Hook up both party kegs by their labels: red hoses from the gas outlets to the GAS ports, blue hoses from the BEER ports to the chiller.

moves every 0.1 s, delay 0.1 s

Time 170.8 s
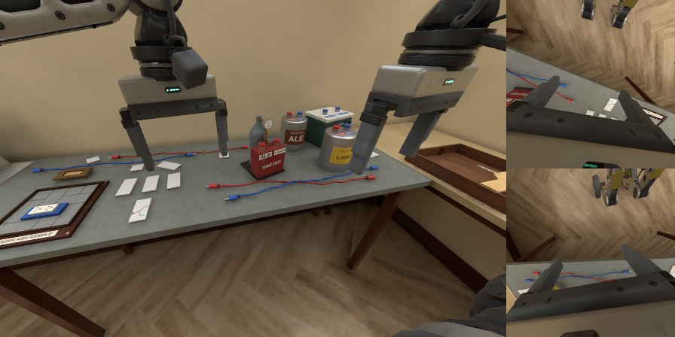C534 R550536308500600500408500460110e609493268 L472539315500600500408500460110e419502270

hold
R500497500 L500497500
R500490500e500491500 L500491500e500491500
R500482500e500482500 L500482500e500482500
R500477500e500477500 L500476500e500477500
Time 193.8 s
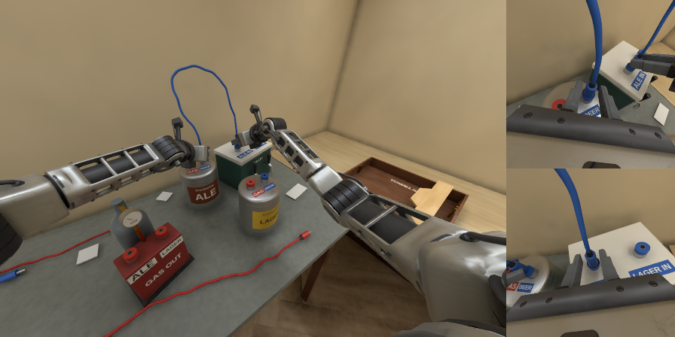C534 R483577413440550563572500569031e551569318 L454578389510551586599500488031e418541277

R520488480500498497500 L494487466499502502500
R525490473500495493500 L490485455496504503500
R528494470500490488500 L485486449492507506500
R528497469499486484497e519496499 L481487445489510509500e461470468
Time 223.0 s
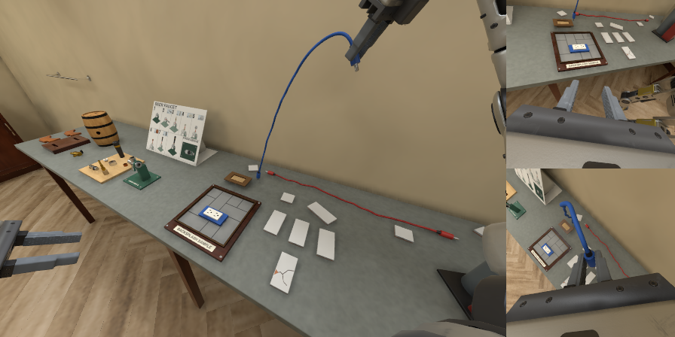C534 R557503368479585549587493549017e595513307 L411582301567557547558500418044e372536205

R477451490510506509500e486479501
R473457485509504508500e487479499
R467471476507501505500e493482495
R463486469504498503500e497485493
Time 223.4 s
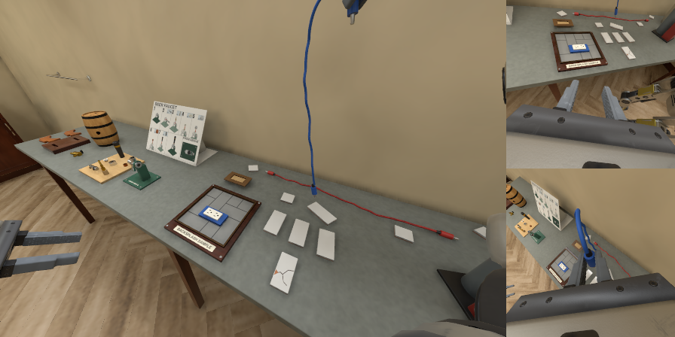C534 R547482365473572564592498540017e590503307 L411582301567557547558500418044e372536205

R459495466501494501500e497487494
R456499466500491500500e492489498
R454500467500488500500
R454500468500487500500
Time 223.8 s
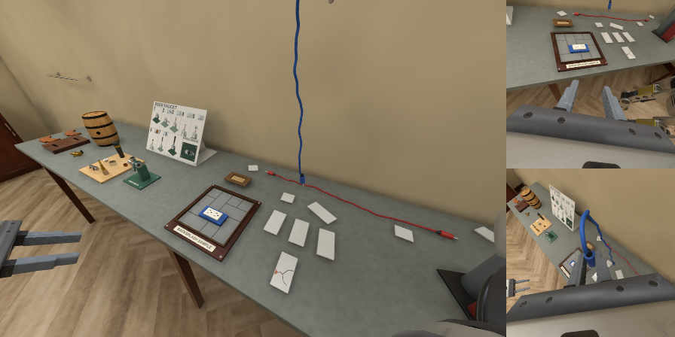C534 R528476350467568565589500546017e587497305 L411582301567557547558500418044e372536205

R454500469500487500500
R453500469500487501500
R453500469500486501500
R454500469500486500500
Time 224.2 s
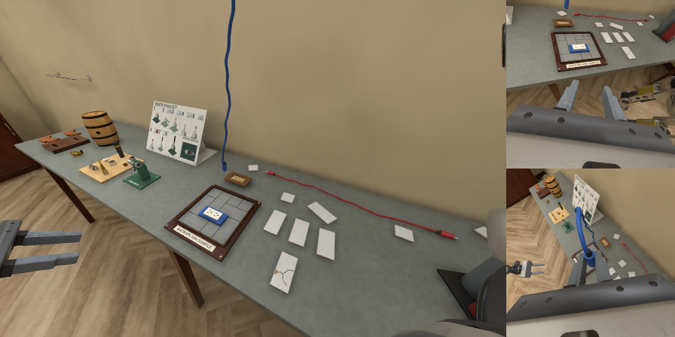C534 R508476336455568558579500562017e579493307 L411582301567557547558500418044e372536205

R456500471500487500500
R459500473500488501500e479490501
R468500478500490501500
R478499484500493500500
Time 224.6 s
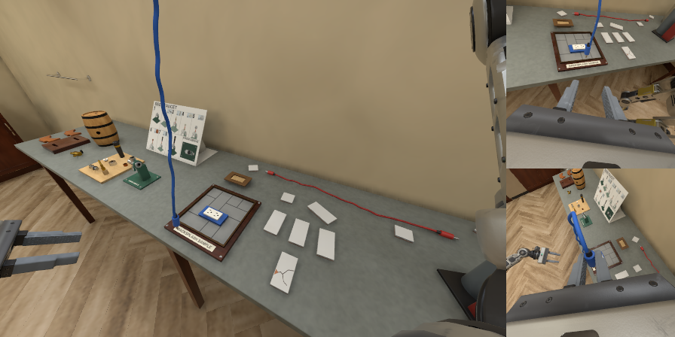C534 R488476324445568548565500576017e569489308 L411582301567557547558500418044e372536205

R488499492
R496500498500499501500
hold
hold
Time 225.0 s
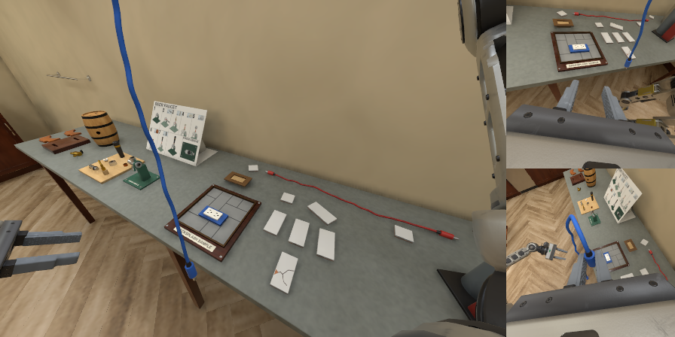C534 R482476319442568544560500580017e566488308 L411582301567557547558500418044e372536205

hold
hold
hold
hold
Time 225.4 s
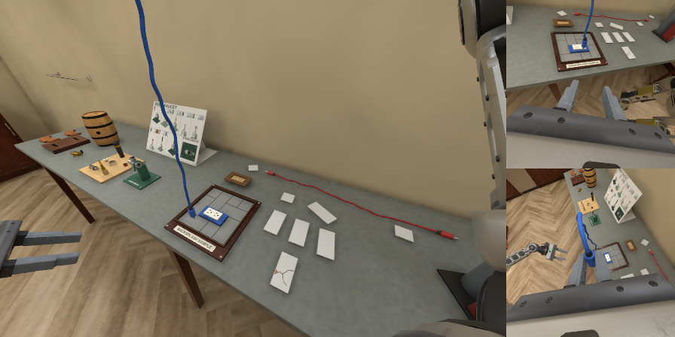C534 R482476319441568544560500580017e566488309 L411582301567557547558500418044e372536205

hold
hold
hold
hold
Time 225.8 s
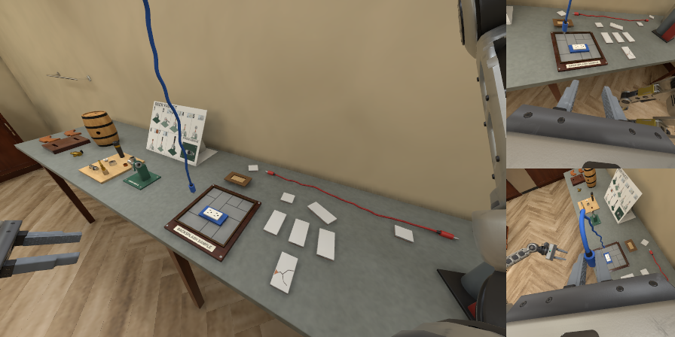C534 R482476320441568544560500580017e566488309 L411582301567557547558500418044e372536205

hold
hold
hold
hold
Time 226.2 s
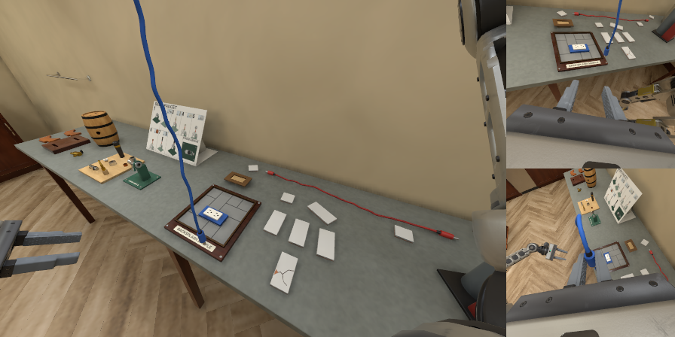C534 R482476320441568544560500580017e566488309 L411582301567557547558500418044e372536205

hold
hold
B497500503
B491500509
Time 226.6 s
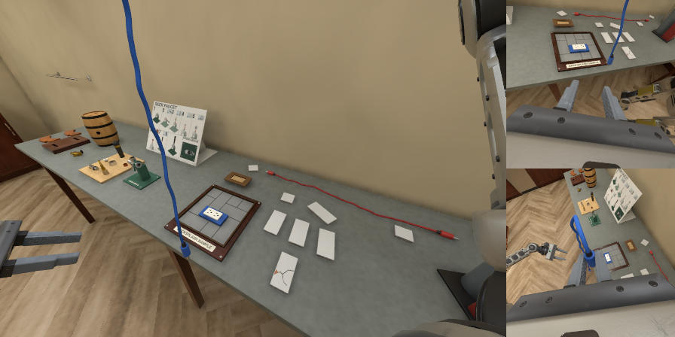C534 R482476319441568544560500580017e566488309 L411582301567557547558500418044e372536205

B484500517
B476499526
B469499534
L500499498 B462499542
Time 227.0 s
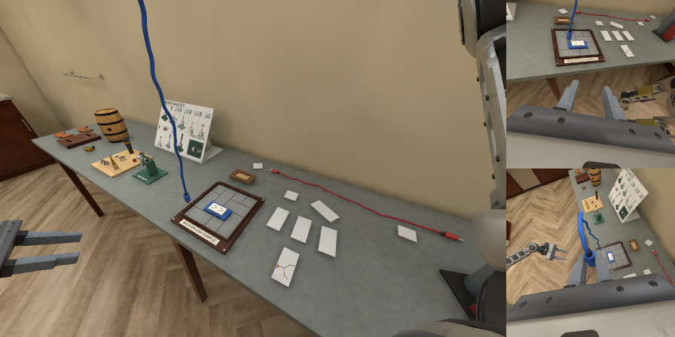C534 R482476320441568544560500580017e566488308 L412582301567557547558500418044e372536205

R500499498 B456498549
R499499498 B450497555
B444497560
L500500499 B440497565
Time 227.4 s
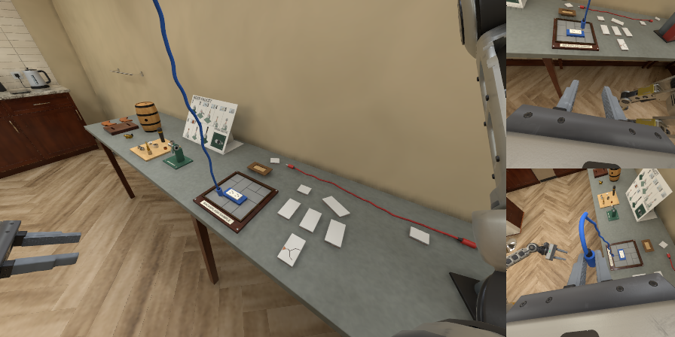C534 R482476319441568544560500580017e565488307 L411582301567557547558500418044e374536199

B436496570
B433495574
B431495576
B430495578
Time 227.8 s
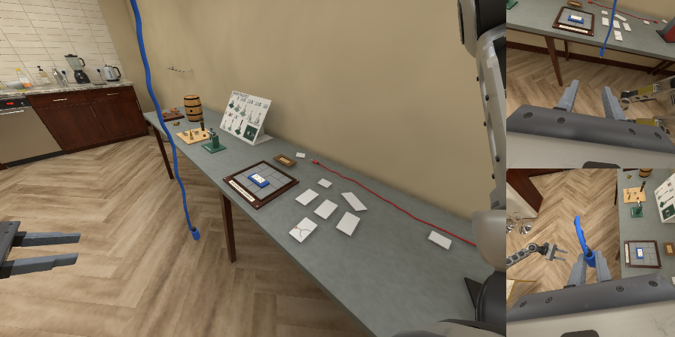C534 R482476319441568544560500580017e566488308 L411582301567557547558500418044e373536204

B429495578
B428495578
B429495577
B432495576
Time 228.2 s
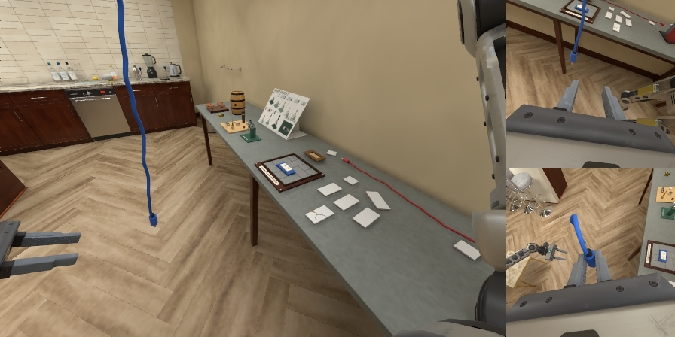C534 R482476319441568544560500580017e566488308 L411582301567557547558500418044e373536204

B435495573
B438496569
B441497564
B446497559
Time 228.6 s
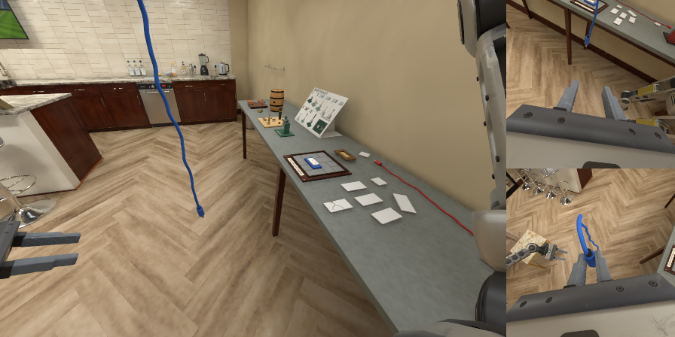C534 R482476319441568544560500580017e565488307 L411582301567557547558500418044e374536198

B452497553
L501500502 B458498546
B465499539
R500500501 B471499531
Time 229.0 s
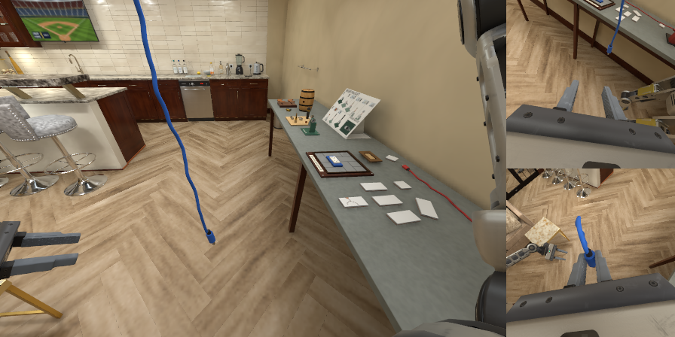C534 R482476319441568544560500580017e565488309 L411582301567557547558500418044e372536205

B479500523
B486500515
R501500502 L500501502 B494500507
B499500499
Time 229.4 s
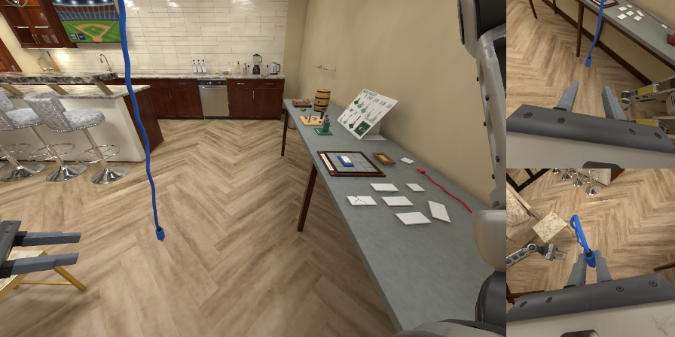C534 R482476319441568544560500580017e565488309 L411582301567557547558500418044e372536205

B501500490
B500500481
B499500473
L501499500 B499500466
